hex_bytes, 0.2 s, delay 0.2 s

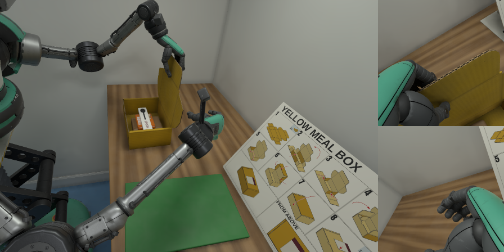R 86 359 575, -34 32 88, 94 11 32, 60, tips 15 9 124, 21 84 125, 4 84 125, -13 85 122, -28 86 110. L -25 310 748, -5 97 -23, -96 -12 -27, 1, tips 16 -41 121, 20 -56 123, 4 -60 124, -13 -61 122, -28 -64 109. Base. Camera 1350, 8 58 81, 99 -13 0

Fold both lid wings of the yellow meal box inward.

8008008008008008005FF800800800800800800800800800800800800800800800800800800800800800D4C7FA80C8028008008008008387FF800857800801854801800800800
